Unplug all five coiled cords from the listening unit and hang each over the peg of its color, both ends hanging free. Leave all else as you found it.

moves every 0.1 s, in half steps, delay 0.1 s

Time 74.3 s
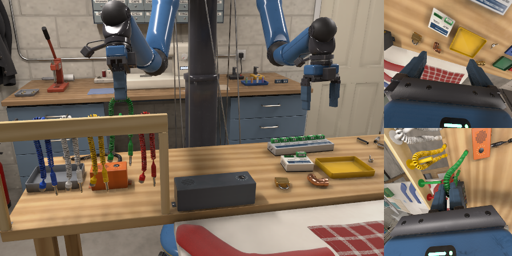C520 R453555458508591459492542591013e465543549 L600571496505599487594500534094e587539579

hold
hold
hold
hold
hold
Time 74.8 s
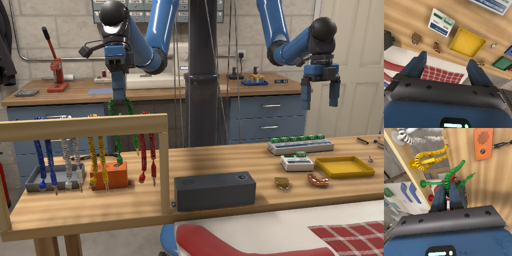C520 R453555457508591459492542591013e465542548 L600571497505599487594500534094e587539579

hold
R503500482503500500500
R507502461506500501500
R510502446507500502500
R511504443508500504500
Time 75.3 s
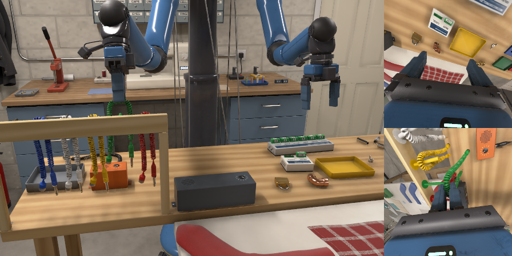C520 R454556453508592461492540591013e465539544 L600571497505599487594500534094e587539579

R512506447507500502500
R509508457506500501500
R505510471504500502500
R502512483501500502510
R502508493501500502509
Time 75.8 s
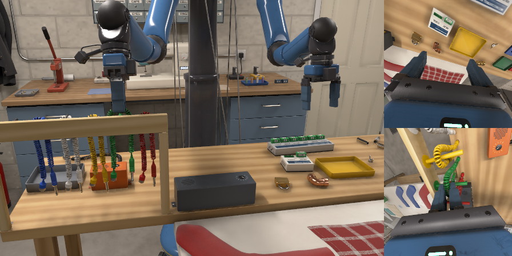C520 R456558440506594468491533594013e466530533 L600571496505599487594500534094e587539579

hold
hold
hold
hold
hold
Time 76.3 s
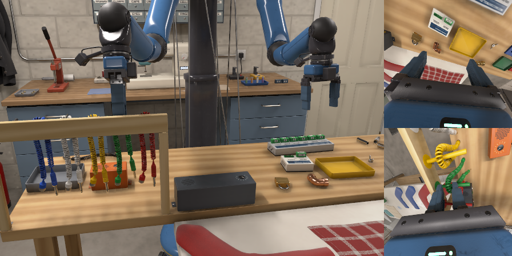C520 R457559439506595468491532594022e466529532 L600571496505599487594500534094e587539579

hold
hold
R496480521499502498508
R492464542496506495500
R487474567491512492500
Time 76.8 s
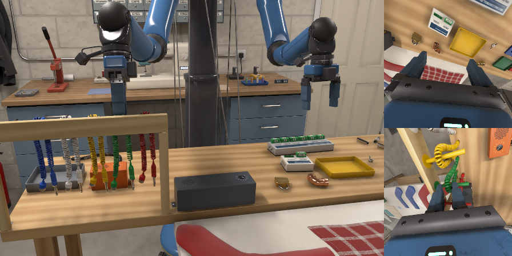C520 R456558440506594468492533594022e466530533 L600571496505599487594500534094e587539579

R484494589488516489500
R482506599488518489500
R482508599487518490500
R483508598486518488500
R484506592487518487500
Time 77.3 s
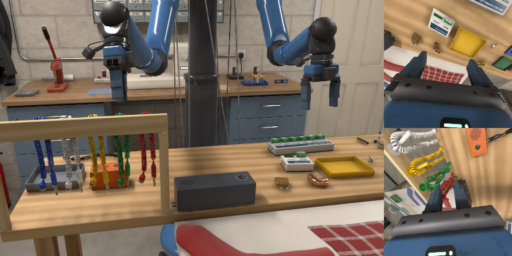C520 R452556463508590457508543590030e465546554 L600571497505599487594500534094e587539579

R485506578490514490500
R490504559492510493500
R495502532496506495500
hold
R500502500
